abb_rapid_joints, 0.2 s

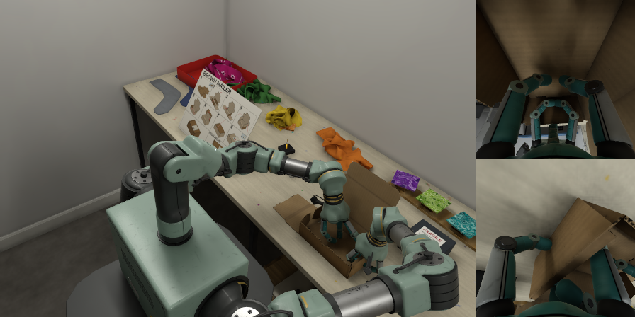R joints 99 25 -122 83 -94 65 124, 590 -140 16, 7 12 -99, -1 99 12, 5, tips 0 -15 131, 5 6 131, -6 6 131. L joints 77 12 -81 73 -122 87 63, 591 -41 35, 5 -34 -94, 87 47 -13, 76, tips 0 15 147, 14 -8 147, -90 -60 132. Torso joints 332. Base. Camera -150 -433 984, 48 61 -63, 80 -60 3
T_ROB_R: MoveAbsJ [99.4,25.2,-122.3,83.1,-94.0,64.5,124.4], vmax, fine, tool0;
T_ROB_R: g_MoveTo 5.1;
T_ROB_R: Set_thumb [0.0,-14.9,130.9];
T_ROB_R: Set_index [4.7,6.1,131.3];
T_ROB_R: Set_middle [-6.4,6.3,130.9];
T_ROB_L: MoveAbsJ [77.3,12.2,-81.0,72.8,-121.9,86.9,62.6], vmax, fine, tool0;
T_ROB_L: g_MoveTo 76.3;
T_ROB_L: Set_thumb [0.0,15.0,146.5];
T_ROB_L: Set_index [13.7,-7.7,146.8];
T_ROB_L: Set_middle [-89.7,-59.8,131.6];
Set_torso [332.4];
Set_base [0.0,0.0,0.0];

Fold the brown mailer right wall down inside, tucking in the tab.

T_ROB_R: MoveAbsJ [99.2,25.3,-122.2,83.2,-94.0,64.3,124.5], vmax, fine, tool0;
T_ROB_R: g_MoveTo 1.1;
T_ROB_R: Set_thumb [0.0,0.2,120.7];
T_ROB_R: Set_index [-13.0,-7.2,112.2];
T_ROB_R: Set_middle [10.0,-6.1,114.1];
T_ROB_L: MoveAbsJ [81.7,14.6,-83.3,75.3,-121.5,91.9,61.8], vmax, fine, tool0;
T_ROB_L: g_MoveTo 77.9;
T_ROB_L: Set_thumb [0.0,14.8,146.8];
T_ROB_L: Set_index [13.7,-8.0,146.8];
T_ROB_L: Set_middle [-94.7,-58.8,127.6];
Set_base [0.0,-0.2,0.0];
